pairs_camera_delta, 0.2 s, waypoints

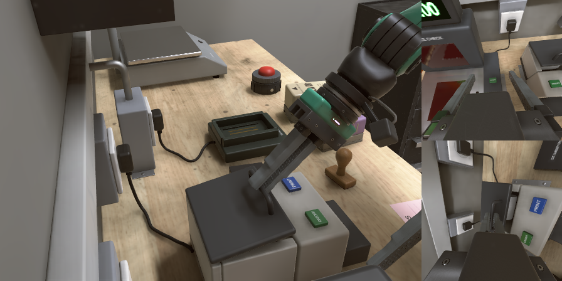R 72 58 526, -65 73 23, 71 47 52, 8. L 185 147 346, -66 72 22, -27 -50 82, 80. Camera 494, -4 -84 -53

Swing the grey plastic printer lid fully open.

R: position x=-27 y=-23 z=-23 rotation rx=-0.2 ry=-0.7 rz=+0.4 grip=-1 | L: position x=+0 y=+0 z=+0
